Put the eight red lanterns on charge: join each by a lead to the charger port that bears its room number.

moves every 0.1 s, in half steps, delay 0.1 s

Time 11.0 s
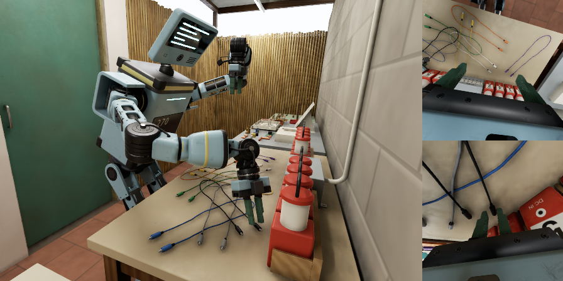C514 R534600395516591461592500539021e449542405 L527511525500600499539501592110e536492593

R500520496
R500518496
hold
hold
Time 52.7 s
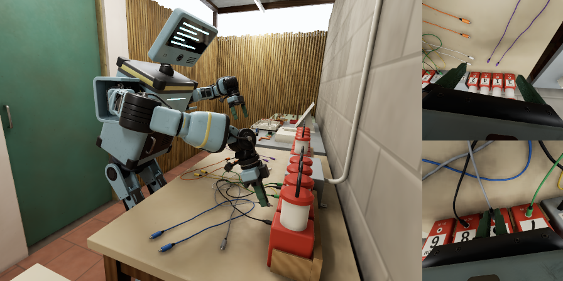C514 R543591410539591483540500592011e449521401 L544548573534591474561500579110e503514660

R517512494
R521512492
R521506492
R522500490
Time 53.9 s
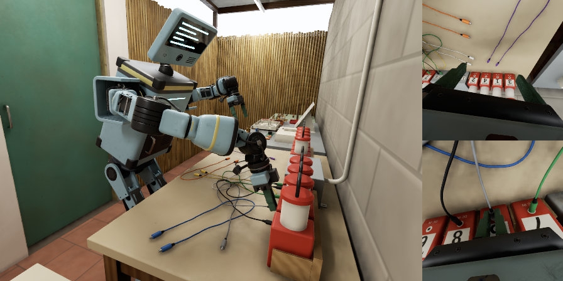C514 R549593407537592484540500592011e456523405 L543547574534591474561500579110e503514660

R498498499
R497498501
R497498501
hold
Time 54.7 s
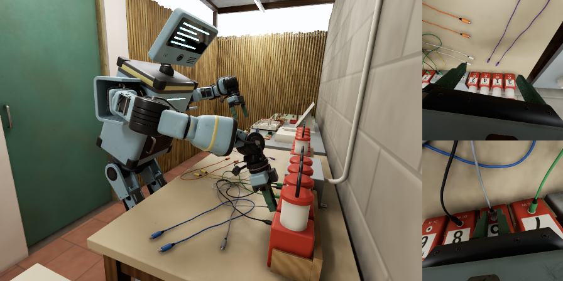C514 R549593407539591483539500592021e454523404 L544548573534591474561500579110e503514660

hold
R499498502
R493486503
R484472504500502500500e486478489
R470454503500510500500e477470484
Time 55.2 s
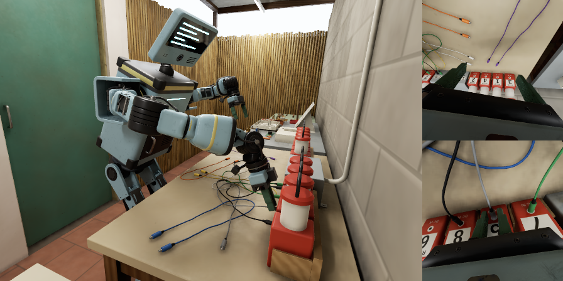C514 R548592407539591483540500592021e453523404 L544548573534591474561500579110e503514660

R459448499500520500500e469468482
R456462481500540500500e472476485
R453488462502558501500e486488492
R455500454500566500500
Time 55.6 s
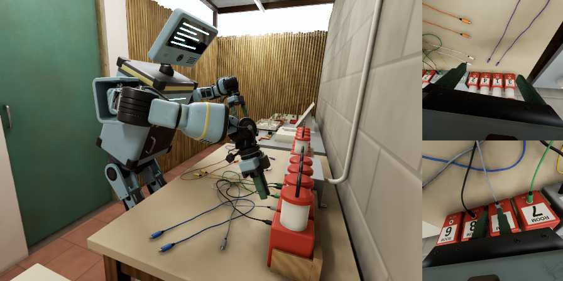C514 R540582406536590477554500584021e448516400 L544547573534591474561500579110e503514660

R455500454499568502500
R454500456499568502500
R453500458500568500500
R451500457500568500500e500496500
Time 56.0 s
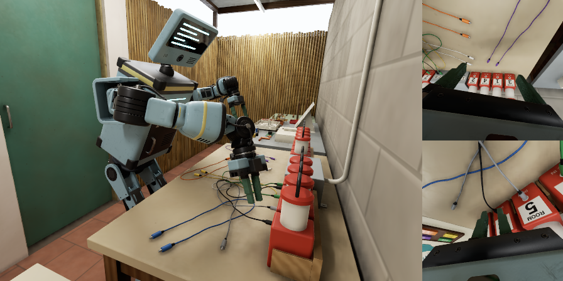C514 R532582398523591464584500554021e446516399 L544548573534591474561500579110e503515660

R453500458500568500500
R455500459498566499500
R452504460499564502500
R449520460499554502500
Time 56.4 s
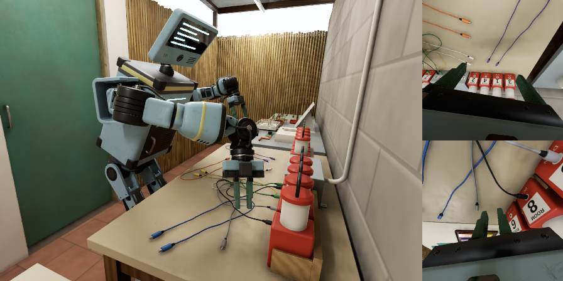C514 R520582388501591458600499500021e446516399 L544548573534591474561500579110e503515660

R451538461500540500500
R460544469500522500500e484514492
R475534480
R490518494
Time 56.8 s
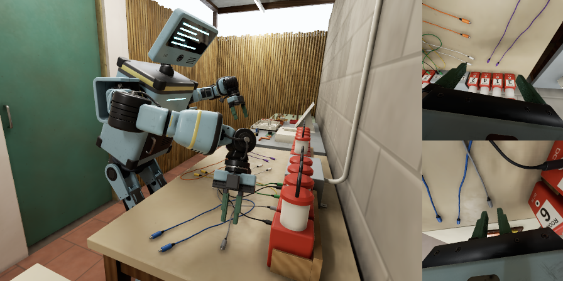C514 R510589380487591460595500470021e443520398 L544548573534591474561500579110e503515660

R497508498
R500500500
hold
R500502500
R499514497
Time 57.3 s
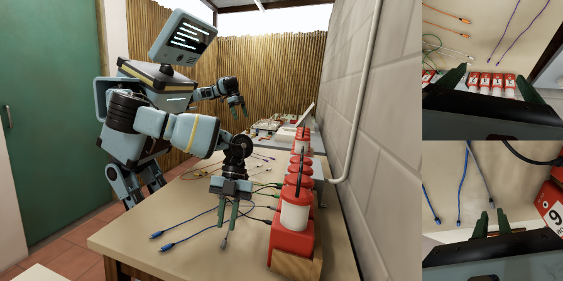C514 R509591379487591460595500470021e442520397 L544548573534591474561500579110e503514660

R499528495
R498538492
R496540491
R496534491
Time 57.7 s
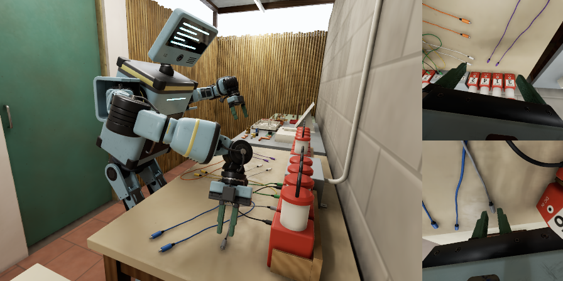C514 R509597378487591460595500470021e443523398 L544548573534591474561500579110e503514660

R497526493
hold
R500504500
hold
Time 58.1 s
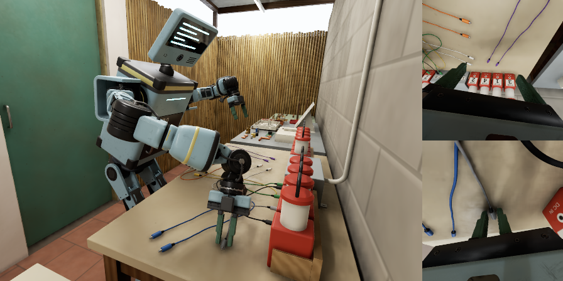C514 R508602376487591460595500469021e443526398 L544548573534591474561500579110e503514660

hold
R500502500
R500500500500500500479
hold
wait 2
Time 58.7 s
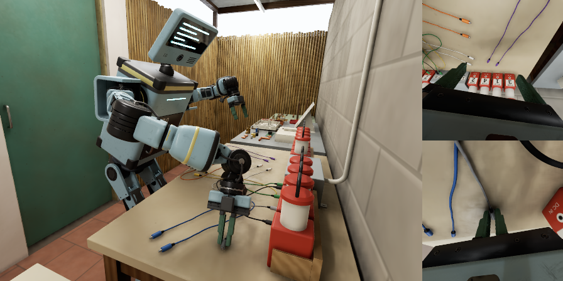C514 R508602376487591460595500470011e443526398 L544548573534591474561500579110e503514660

R500498500
R501484503
R503466507
R509442512500498500500e499468497
R515428521500496500500e503462499
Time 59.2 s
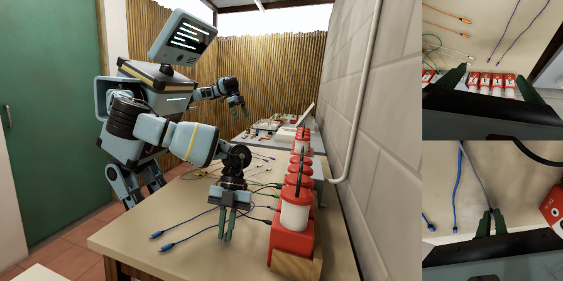C514 R509597377487591460595500470011e442524398 L544548573534591474561500579110e503514660

R528434542500484500500e510468503
R541452564499472502500e520476510
R552474580499460502500e528484515
R559492591502454501500
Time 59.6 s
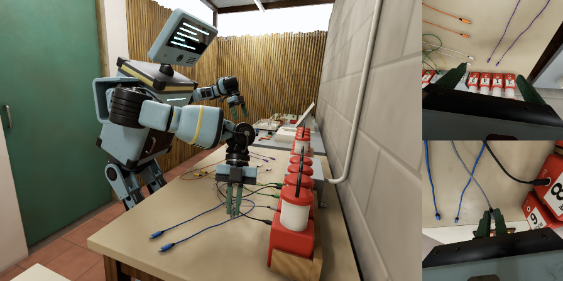C514 R515584388493590458599500484011e444517398 L544548573534591474561500579110e503515660

R560500594502452501500
R560502594500452500500
R560500594501450498500e545496527
R559500596503450499500e544496528
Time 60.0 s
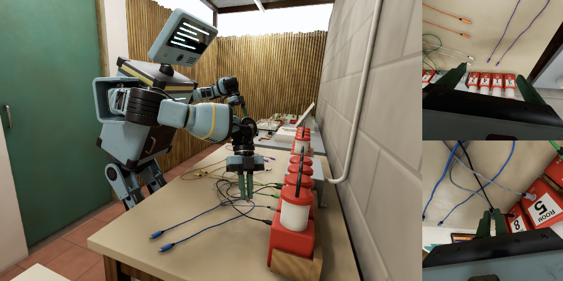C514 R528584408508590458598500520011e453517403 L544548573534591475561500579110e503514660

R559500596500452500500e543498533
R561500597500452500500e546502537
R559502596500452500500e545500538
R559502596502450501500e544502540
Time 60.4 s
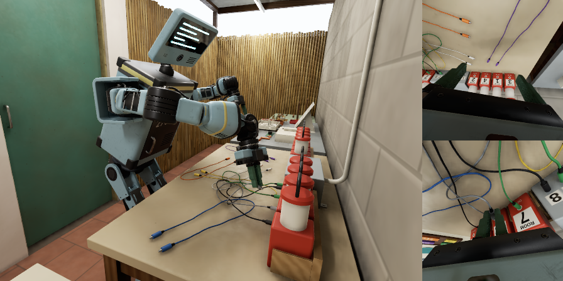C514 R541584428522591464584501554011e462516410 L544548573534591475561500579110e503514660

R559496596501450498500e543498545
R558500598501452498500
R558500598501452498500
R557506595500454500500
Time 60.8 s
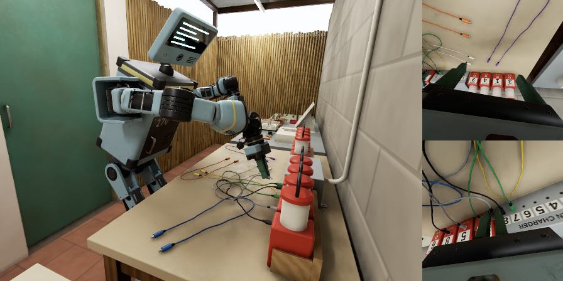C514 R553584449534591475559500580011e472517420 L544548573534591474561500579110e503514660

R555516579500466500500e539514556
R550530560500478500500e536520557
R540532538
R529526522
